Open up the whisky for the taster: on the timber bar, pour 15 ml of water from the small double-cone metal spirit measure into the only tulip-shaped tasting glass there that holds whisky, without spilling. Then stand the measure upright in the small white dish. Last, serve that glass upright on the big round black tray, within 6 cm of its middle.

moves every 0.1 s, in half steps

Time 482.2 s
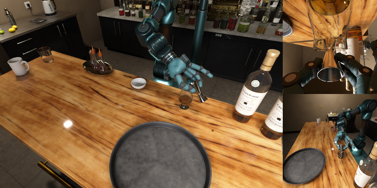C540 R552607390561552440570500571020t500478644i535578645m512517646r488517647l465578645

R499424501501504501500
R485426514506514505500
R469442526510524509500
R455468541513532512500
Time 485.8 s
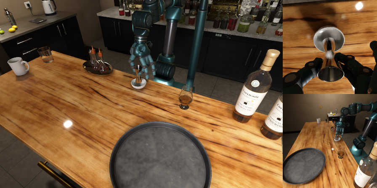C540 R491617439487597480584500445020t500478644i535578645m512517646r488517647l465578645

hold
R500510500
R499520501
R499528501503498500500
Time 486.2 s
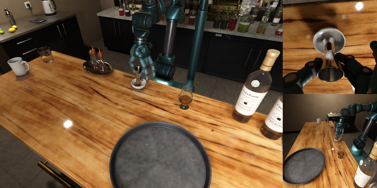C540 R491619439487597480584500445020t500478644i535578645m512517646r488517647l465578645

R499528501
R499524499
R499518501
R500512500
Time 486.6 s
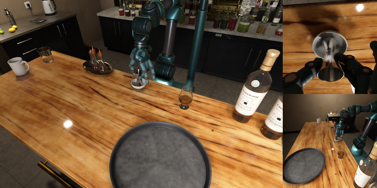C540 R490624439487597481584500446020t500478644i535578645m512517646r488517647l465578645

R501510501
hold
R500502500
hold
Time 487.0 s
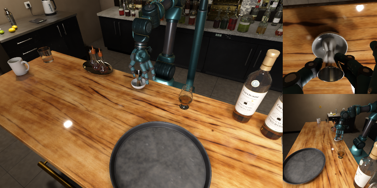C540 R490625439487597481584500446020t500478644i535578645m512517646r488517647l465578645

hold
Rt500507498m500494498r500494498
Rt500500501m500499500r500499500
Rt500499500m500501500r500501500
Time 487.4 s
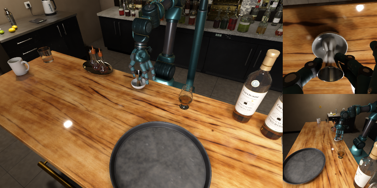C540 R490625439487597481584500446022t500477644i535578645m512517646r488518647l465578645

hold
Rt500500499m500501500r500501500
Rt500499500m500501500r500501500
Rt500495500i500502499m500506500r500505500l500502499
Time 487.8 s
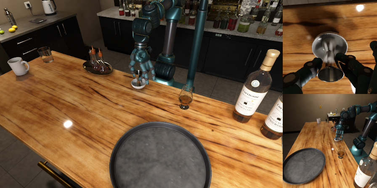C540 R490625439487597481584500446025t500476644i535578645m512519647r488519647l465578645

Rt500490500i500512494m500512500r500511500l500512494
Rt500487500i500517491m500513500r500513500l500517491
Rt500488500i500516490m500511500r500512500l500516490
Rt500492500i500511492m500507500l500511492
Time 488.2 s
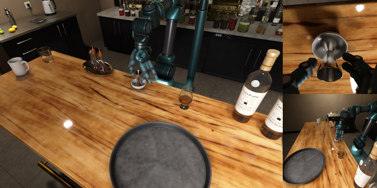C540 R490625439487597481584500446049t500465644i535595636m512532647r488533647l465595636

Rt500496500i500507494l500507494
Ri500509493l500509493
hold
Ri500504496l500504496
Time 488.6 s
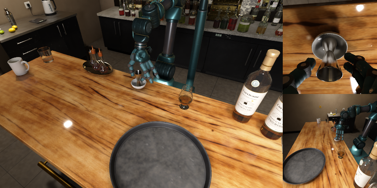C540 R490625439487597481584500446053t500463644i535602630m512535647r488535647l465602630

hold
hold
R502486504t500497500m500503500r500503500
R505468507t500493500m500507500r500507500
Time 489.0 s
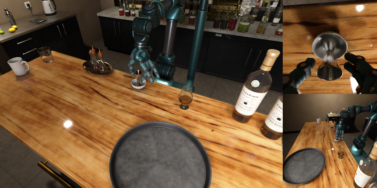C540 R491623439487597481584500446056t500462644i535602629m512536647r488536647l465602629

R508440512t500490500m500510500r500510500
R512422511t500488500m500511500r500511500
R530414503497492500500t500487500m500512500r500511500
R552422487496484502500m500508500
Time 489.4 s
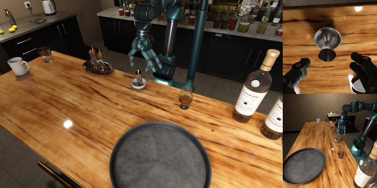C540 R495608441488597479586500448080t500451644i535602629m512549647r488549647l465602629

R576446466493474502500
R592472448492468503500
R601488438489462503500
R604492435489460503500
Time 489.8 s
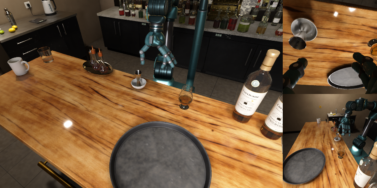C540 R512602431490595472595500468086t500447644i535602629m512551647r488551647l465602629

R604494435487460502500
R604494435487462502500
R601494435486462501500
R600498434487462499500
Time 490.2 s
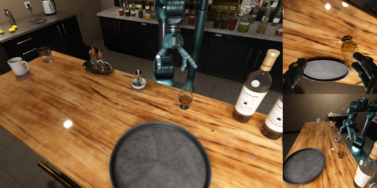C540 R533601418497593462600501493087t500446644i535602629m512552647r488551647l465602629

R586510437490466499500
R569524444493474499500
R544532457494484497500
R521532473
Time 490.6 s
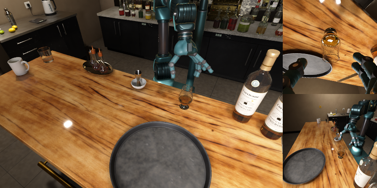C540 R545605408503591458600500508087t500446644i535602629m512552647r488551647l465602629

R505520488499498499500
hold
hold
R500514494
